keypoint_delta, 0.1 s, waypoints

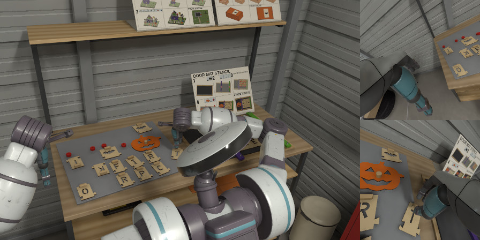R 38 961 1325, 1 100 1, 6 -1 100, 23, tips 22 37 153, 30 79 155, 6 80 155. L -431 718 795, -1 100 0, 66 0 -75, 119, tips 21 14 152, 30 -130 154, 6 -130 154. Base. Camera 1021, 3 53 85, 100 -6 0

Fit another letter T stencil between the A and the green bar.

R501518500500499495501500504t500500500i500500500m500499500 L500500500 B500500500
